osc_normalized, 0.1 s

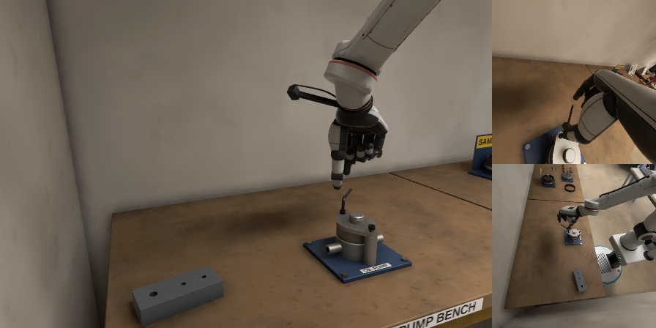R 625 -218 160, 12 -2 -99, 55 -83 9, 45, tips 22 23 173, 22 115 178, 9 62 106, -14 57 94, -31 55 85. Base. Camera 55 340 399, 85 -45 -26, -47 -88 -3

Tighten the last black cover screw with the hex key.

[0.003, -0.007, -0.004, 0.025, 0.024, 0.087, 0.51, 0.000, 0.000, 0.000, 0.006, -0.029, -0.053, 0.000, 0.000, 0.000, 0.000, 0.000, 0.000, 0.000, 0.000, 0.000, 0.000, 0.000, 0.000]
